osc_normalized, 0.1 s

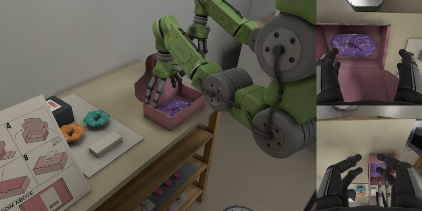R 566 -201 161, 1 24 -97, -100 0 -1, 34, tips 18 -25 146, 18 25 146, -18 25 147, -18 -25 146. L 503 56 109, 0 -1 -100, 0 100 -1, 126, tips 18 76 146, 18 -78 144, -18 -80 143, -18 79 144. Base. Camera -2 667 603, 54 -62 -57, -75 -67 1

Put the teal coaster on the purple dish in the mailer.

[0.000, 0.000, 0.000, 0.000, 0.000, 0.000, 0.46, 0.000, 0.000, 0.000, 0.000, 0.000, 0.000, 0.000, 0.000, 0.000, 0.000, 0.000, 0.000, 0.005, 0.140, 0.003, 0.000, 0.000, 0.000, -0.91, 0.000, -0.010, 0.005, 0.000, 0.029, 0.002, 0.000, 0.027, 0.002, 0.000, -0.022, 0.002, 0.000, 0.000, 0.000]
